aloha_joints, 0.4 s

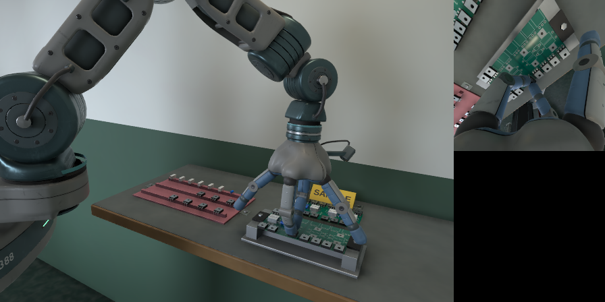R joints -9 -5 32 98 4 53 134, 616 102 57, -4 -6 -100, -55 -83 7, 2, tips 0 -10 157, 115 0 145, 0 11 157, -114 0 146. Torso joints 557. Base. Camera 455 -417 341, 6 96 -27, 100 -6 3
[-0.151, -0.086, 0.556, 1.707, 0.076, 0.926, 2.336, 0.01, 0.000, -0.010, 0.157, 0.115, 0.000, 0.145, 0.000, 0.011, 0.157, -0.114, 0.000, 0.146, 0.557, 0.000, 0.000, 0.000]

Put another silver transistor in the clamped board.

[-0.151, -0.085, 0.560, 1.711, 0.075, 0.918, 2.337, 0.00, 0.000, -0.009, 0.156, 0.115, 0.000, 0.145, 0.000, 0.008, 0.156, -0.116, 0.000, 0.145, 0.557, 0.000, 0.000, 0.000]
